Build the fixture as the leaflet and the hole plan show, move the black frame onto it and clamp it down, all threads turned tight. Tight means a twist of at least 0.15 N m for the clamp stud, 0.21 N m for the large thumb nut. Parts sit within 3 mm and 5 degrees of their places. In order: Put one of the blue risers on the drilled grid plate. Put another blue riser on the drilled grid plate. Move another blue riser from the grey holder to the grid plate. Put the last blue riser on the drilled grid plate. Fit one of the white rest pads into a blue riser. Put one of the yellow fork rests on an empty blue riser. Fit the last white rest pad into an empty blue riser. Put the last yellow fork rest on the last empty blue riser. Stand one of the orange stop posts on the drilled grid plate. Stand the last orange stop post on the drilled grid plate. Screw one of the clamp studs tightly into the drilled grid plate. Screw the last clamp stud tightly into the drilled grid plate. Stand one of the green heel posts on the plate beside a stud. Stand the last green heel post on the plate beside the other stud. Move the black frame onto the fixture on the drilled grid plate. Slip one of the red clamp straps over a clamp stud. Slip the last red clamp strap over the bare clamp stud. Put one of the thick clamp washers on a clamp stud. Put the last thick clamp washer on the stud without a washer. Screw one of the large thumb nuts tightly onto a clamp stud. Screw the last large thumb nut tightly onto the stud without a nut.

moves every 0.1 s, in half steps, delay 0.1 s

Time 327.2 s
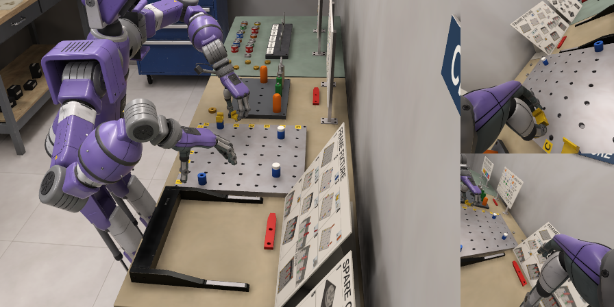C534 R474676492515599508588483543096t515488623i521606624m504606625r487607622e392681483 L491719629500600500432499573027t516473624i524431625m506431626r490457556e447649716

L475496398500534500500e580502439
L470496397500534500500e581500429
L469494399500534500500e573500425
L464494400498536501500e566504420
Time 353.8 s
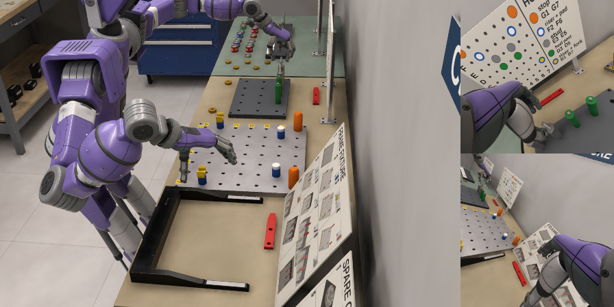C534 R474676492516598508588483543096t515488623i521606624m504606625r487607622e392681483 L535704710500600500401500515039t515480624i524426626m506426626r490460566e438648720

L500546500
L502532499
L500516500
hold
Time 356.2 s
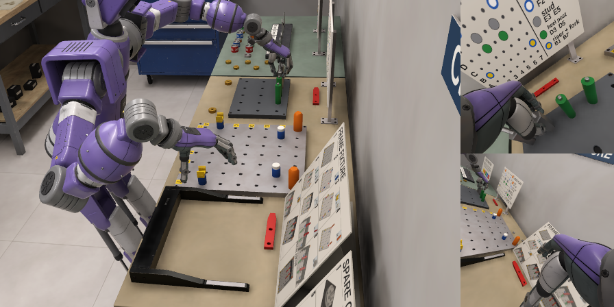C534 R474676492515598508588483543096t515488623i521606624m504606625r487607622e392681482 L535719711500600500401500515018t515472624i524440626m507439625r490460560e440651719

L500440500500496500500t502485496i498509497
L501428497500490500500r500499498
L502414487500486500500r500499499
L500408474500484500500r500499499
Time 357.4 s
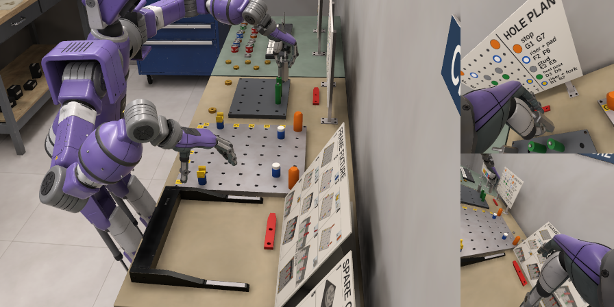C534 R474676492515599508588483543096t515488623i521606624m504606625r487607622e392681482 L537694672500600500402500481017t515472624i524440626m506439625r490457555e451646714

L481516392500482500500e557506456
L474520396501482502500e559510450
L468520398500480500500e557510444
L461526402500480500500e554514439
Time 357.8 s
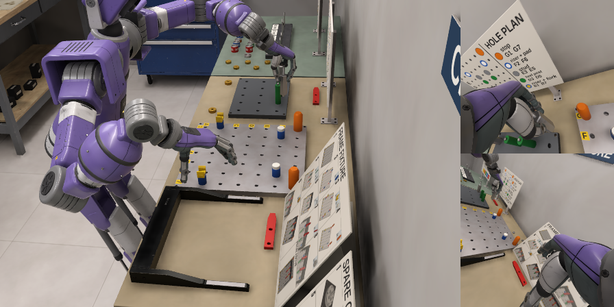C534 R474676492515599508588483543096t515488623i521606624m504606625r487607622e392681482 L533697649500600500405500468017t515472624i524440626m506439625r490457555e463647704

L459530406500482500500e552518435
L455532408498482501500e549520430
L453532404498482501500e548524421
L454530406500482500500e543526413
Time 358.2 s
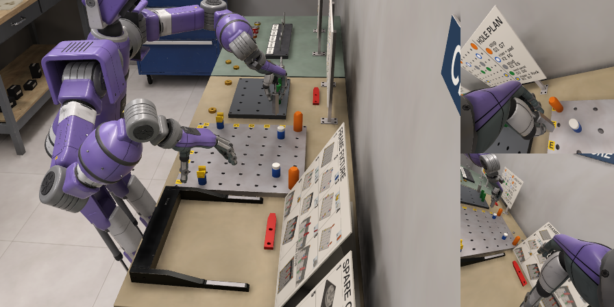C534 R474676492515599508588483543096t515488623i521606624m504606625r487607622e392681482 L523704628500600500411500454017t515472624i524440626m506439625r490457555e474651690

L454532409501482502500e538524409
L455532411501484502500e536508405
L469538437500486500500e525496426
L485536467500490500500e512494455
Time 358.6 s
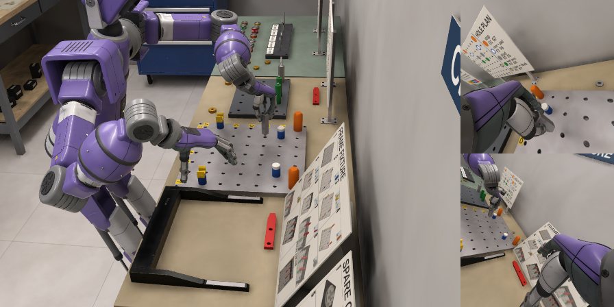C534 R474676492515599508588483543096t515488623i521606624m504606625r487607622e392681482 L514712608500600500417500444017t515472624i524440626m506439625r490457555e483655670

L493522488e504496479
Le501498494
hold
L500500500
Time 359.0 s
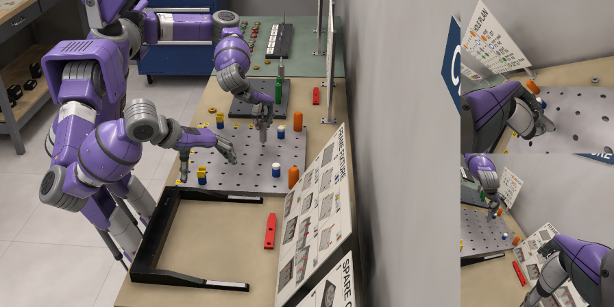C534 R474676492515599508588483543096t515488623i521606624m504606625r487607622e392681483 L512716606500600500419500441017t515472624i524440626m506439625r490457555e485654664

hold
L501506502
L503516501
L501520502
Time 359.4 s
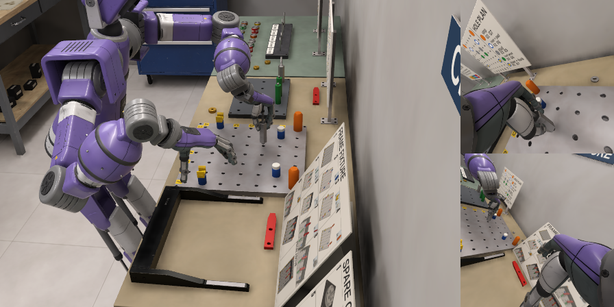C534 R474676492516598508588483543096t515488623i521606624m504606625r487607622e392681483 L513717606500600500419500441017t515472624i524440626m506439625r490457555e485655664

L501520502
L501512502t502485495m500505498
hold
hold
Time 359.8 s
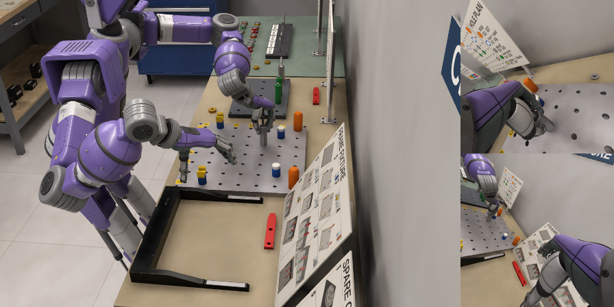C534 R474676492516598508588483543096t515488623i521606624m504606625r487607622e392681483 L513720606500600500419500441017t515472624i524441626m506440625r490457555e485657664

hold
L498500501500502500500t503476492i497512495m500508497r500500501
L497500499500512500500t504468487i497517493m500512495
L497500499500546500500t504467487
L498500501500582500500i497518493m500513495e484472566
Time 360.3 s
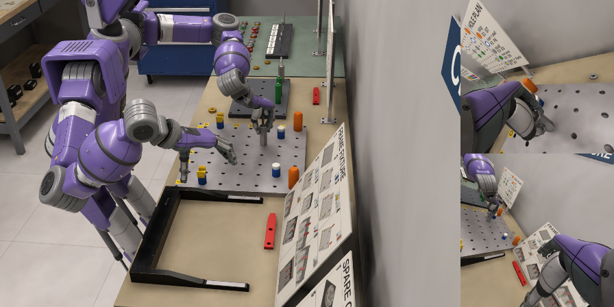C534 R474676492515599508588483543096t515488623i521606624m504606625r487607622e392681483 L513720606500600500417500444016t515471624i524440626m506440625r490457556e484657665

L498500501498598501500m499513494r500500499
L500500500498600501500m499514494e470474582
L500500500500602500500
L498500501500602500500e467472565
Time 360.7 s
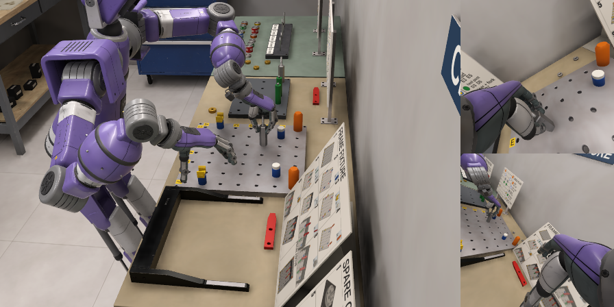C534 R474676492516598508588483543096t515488623i521606624m504606625r487607622e392681483 L513720606500600500400500508015t515470624i526441625m506439625r490457556e480651681

L498500501498594501500
L498502501499588503500e488454519
L498502501499576503500
L498500501498562501500t506469487m499515493e504456488
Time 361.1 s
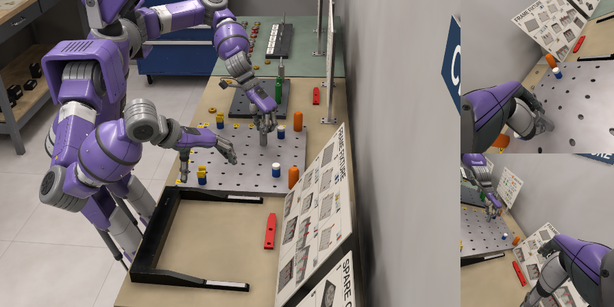C534 R474676492516598508588483543096t515488623i521606624m504606625r487607622e392681483 L512720606500600501430499571015t514470624i526441626m507439625r490457555e475644690

L499500503498552501500
L501500502500550500500e504512495
L501500502500554500500
L501500502501562502500
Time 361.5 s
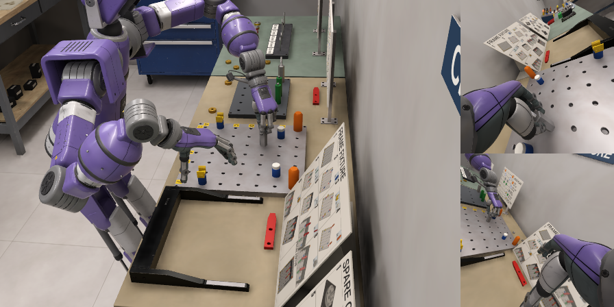C534 R474676492515599508588483543096t515488623i521606624m504606625r487607622e392681483 L513720606501600500467500594015t515470624i526442626m507439625r490457555e475639688

L500500500501568502500
L500500500500578500500t506469486i494518492
L500500500500590500500
L500500500500600500500e534524421
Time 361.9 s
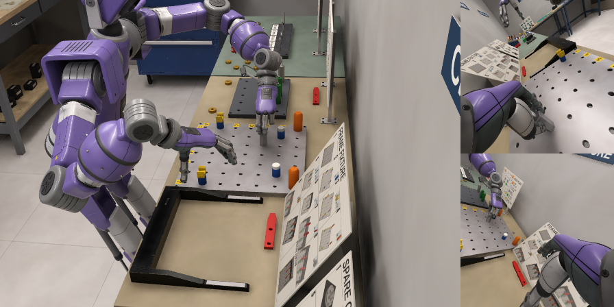C534 R474676492516598508588483543096t515488623i521606624m504606625r487607622e392681483 L513720606500600500517500599015t515470624i526441626m507439625r490457555e477650685

L500500500500602500500
L502500499502600499500t502471487
L502500499502600499500e526502397
L502500499502602499500
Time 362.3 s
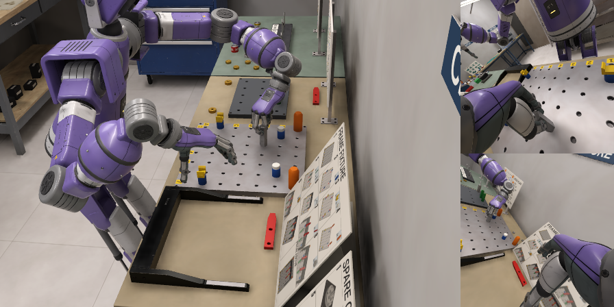C534 R474676492515599508588483543096t515488623i521606624m504606625r487607622e392681483 L512720606500600499580501560014t519468623i524441626m506439625r490457555e484654667

L502498499502602499500t500471488
L502498499503572498500
L502498499503530498500
Le501490490
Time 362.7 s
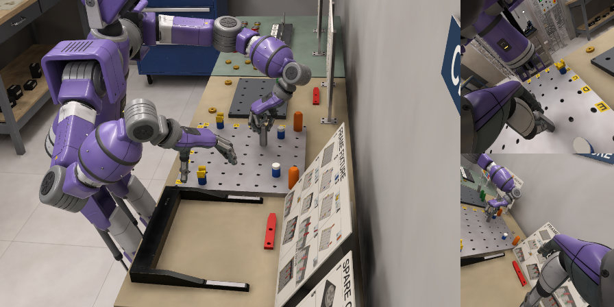C534 R474676492515599508588483543096t515488623i521606624m504606625r487607622e392681483 L513720606499600499600501498014t519469623i524441626m506440625r490457555e487655649

Lt499471488i497518493
hold
L502500499t498473490i497516494m499513494
Lt499488496i498507497m500506497
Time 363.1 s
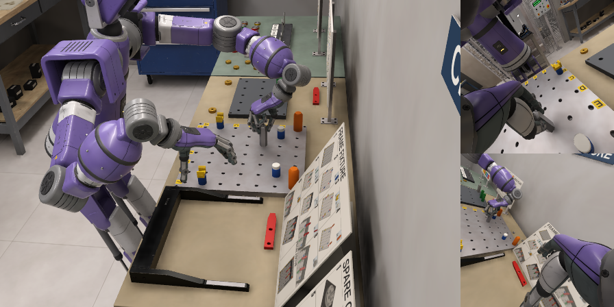C534 R474676492516598508588483543096t515488623i521606624m504606625r487607622e392681483 L513720606499600500600501495014t518469624i525442626m507439625r490457555e487654648

L502502499t501500500i499499500m500501500
Lt501501500i499498500m500499500
Lt501502500i499498500m500499500
L502502499t500502500i499498500m500498500
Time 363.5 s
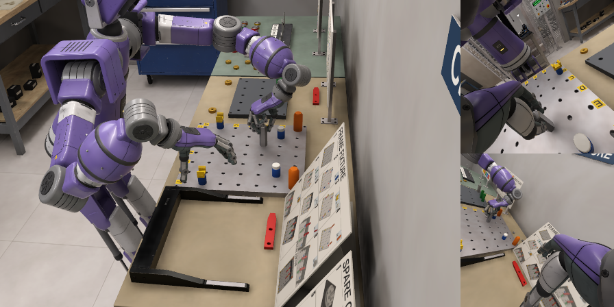C534 R474676492516598508588483543096t515488623i521606624m504606625r487607622e392681483 L513720606500600500600500495017t518470624i525439626m507438626r490457555e487654648

Lt500504500i499497500m500497500
L500502500500496500500t498506500i500491499m500493499r500502504
L500502500500492500500t498504500i499491498r500501505
L500500500500462500500t497502500i500494499r500500507
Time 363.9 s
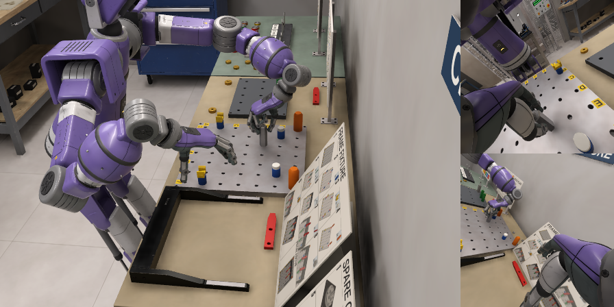C534 R474676492515598508588483543096t515488623i521606624m504606625r487607622e392681483 L513720606500600500600500496025t518474624i524435626m507434626r490457556e487654648

L500500500500422500500i500499500m500499500r500501506e495500569
L499500503500398500500r500501505
L499500503499392498500r500502503
L499500503497390499500r500501502e472490611
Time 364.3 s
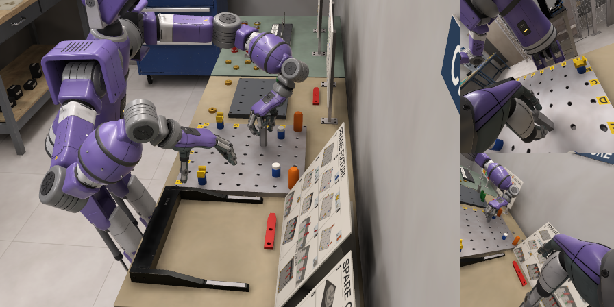C534 R474676492516598508588483543096t515488623i521606624m504606625r487607622e392681483 L513721606500600501590499544032t515476624i524429625m507430625r490459564e486654660

L500498500497390499500
L500496500498394501500
L498500501498394501500e468462574
L498498501497410499500
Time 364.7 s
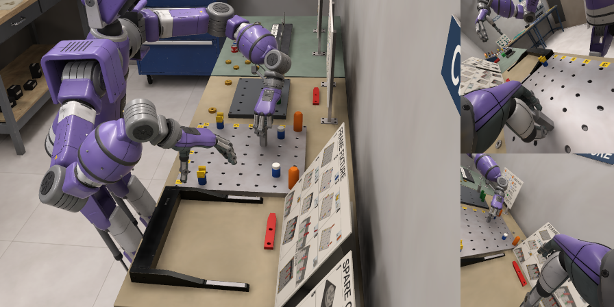C534 R474676492516598508588483543096t515488623i521606624m504606625r487607622e392681483 L513721606500600502531499595031t515476624i524430625m507430625r490460566e479651682

L497498499497436499500e487452524
L499498498497452499500
L500500500499458498500e500448493
L500500500500458500500
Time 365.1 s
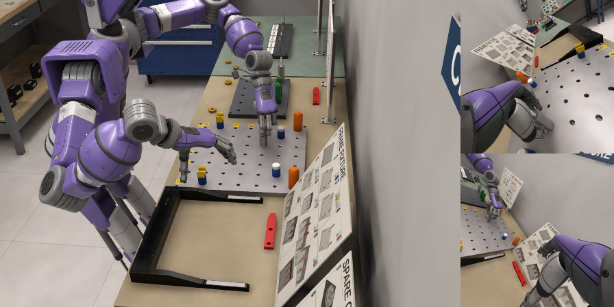C534 R474676492516598508588483543096t515488623i521606624m504606625r487607622e392681483 L513721606500600500477500597031t515476624i524430625m507430625r490460566e476641688

L497498499500458500500e502452485
L496500500499456503500
L499500498498454501500
L502502499500452500500
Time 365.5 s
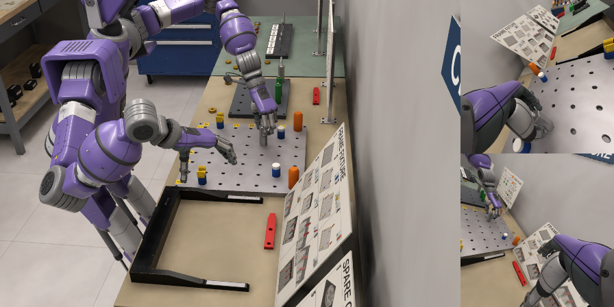C534 R474676492515598508588483543096t515488623i521606624m504606625r487607622e392681483 L512720606500600500448500586031t515476624i524430625m507430625r490460566e476633686

L503498501502454499500
L500498500502438499500e506530494
L500500500499412498500
L502500499499394498500e529532447
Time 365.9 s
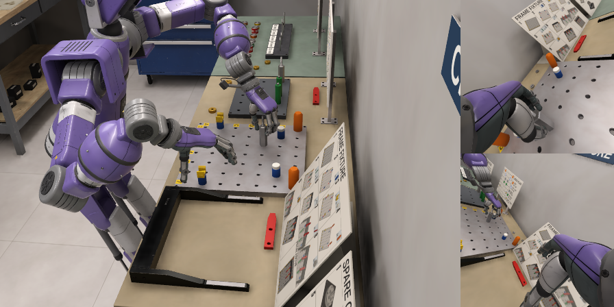C534 R474676492516598508588483543096t515488623i521606624m504606625r487607622e392681483 L512721606499600501419499559031t515476624i524430625m507430625r490460566e476641687

L501500497500390500500
L501500497502390499500e536524410
L499502498503390501500
L499502498503392501500e524528408
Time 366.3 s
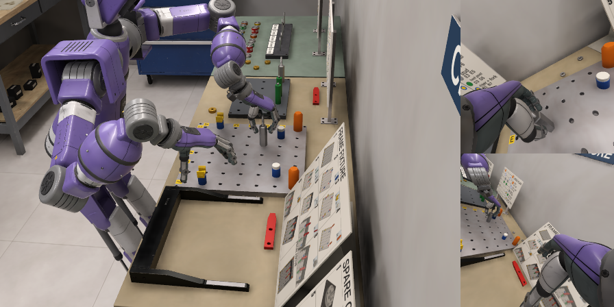C534 R474676492515599508588483543096t515488623i521606624m504606625r487607622e392681483 L513720606500600499402500482031t515476624i524430625m507430625r490460566e483648674

L497502499503392501500e517524412
L497500499503424501500
L498500497501468502500e502500473
hold
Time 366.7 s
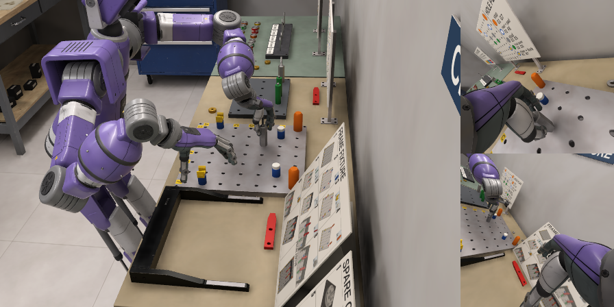C534 R474676492515599508588483543096t515488623i521606624m504606625r487607622e392681482 L513720606500600500438500422031t515476624i524430625m507430625r490460566e486653658

hold
L498502501
hold
Lt500498500i500503500m500503500
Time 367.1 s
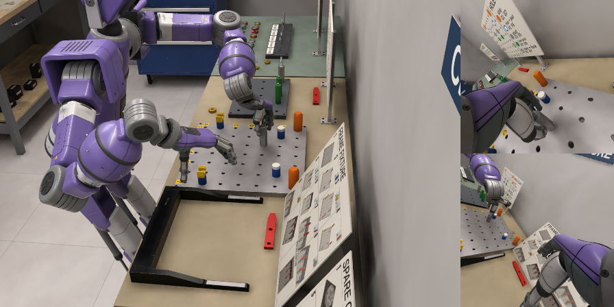C534 R474676492515598508588483543096t515488623i521606624m504606625r487607622e392681483 L513720606500600500441500420031t515476624i524430625m507430625r490460566e486652656

Lt500496500i500504500m500504500
Lm500504500
L500500500500502500500i500504500m500504500
Lt500497500i500504500m500504500
L500500500500508500500i500504500m500504500
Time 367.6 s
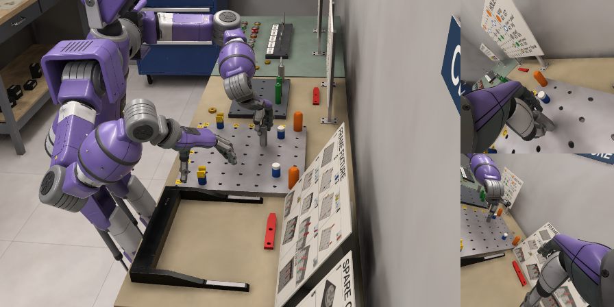C534 R474676492516598508588483543096t515488623i521606624m504606625r487607622e392681483 L513720606500600500440500420024t515473624i524434625m507435625r490460566e486652656

L500500500500524500500t499497500i500504500m500504500
L501500502500560500500t499502500i500504500m500499500
L500502500500592500500t500493498i499503499m500503498e490470567
L498500501500608500500t502480494i498507497m499508496r500500498
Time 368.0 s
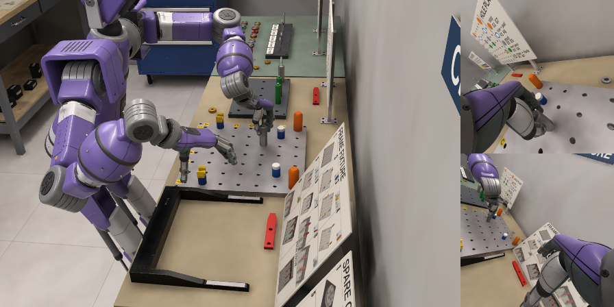C534 R474676492516598508588483543096t515488623i521606624m504606625r487607622e392681483 L513720606500600500424500435020t515472624i524438625m506437625r490460566e486650661

L498500501498608501500t503470489i498513495m499514494r500500497e474472588
L498498501498608501500t503471488i498515494m499514494
L500498500498608501500i498517494m500514494r500500497e465474580
L500500500498606501500t502472489r500500497
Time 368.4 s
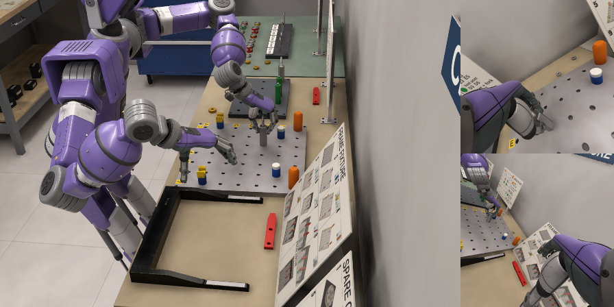C534 R474676492516598508588483543096t515488623i521606624m504606625r487607622e392681483 L512721606499600501401499511015t516468623i524438625m506439624r490460563e481644679

L498500501498598501500e478462537
L497498499497572499500r500500497
L497498499498548501500
L497500499499536503500t505473489m499515493r500499497
